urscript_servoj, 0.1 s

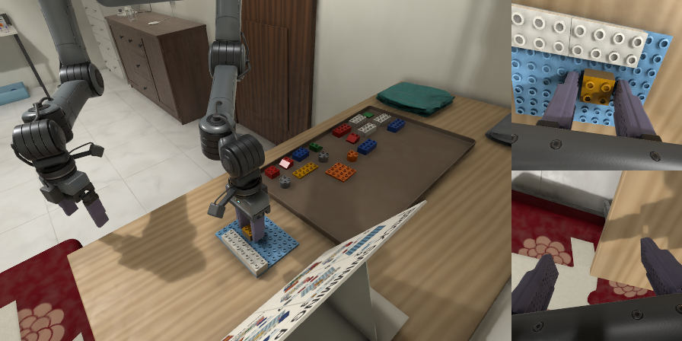R joints 9 -2 -6 87 -10 -97 46, 483 -180 79, 0 0 -100, 50 87 -1, 94. L joints 25 -8 -3 58 42 -81 88, 547 207 27, 0 0 -100, -83 -56 0, 41. Torso joints 522. Base. Camera 1018 210 560, -79 3 -61, 10 99 -7
servoj([0.1649, -0.0361, -0.1006, 1.5212, -0.1814, -1.6958, 0.8091]) # right
rq_move(0) # right
servoj([0.4319, -0.1410, -0.0465, 1.0092, 0.7278, -1.4091, 1.5408]) # left
rq_move(143) # left
set_torso([0.522])
set_base([0.000, 0.000, 0.0000])

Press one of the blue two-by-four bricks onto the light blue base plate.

servoj([0.1651, -0.0360, -0.1010, 1.5203, -0.1812, -1.6948, 0.8094]) # right
servoj([0.4252, -0.1227, -0.0853, 1.0568, 0.7618, -1.4611, 1.5305]) # left
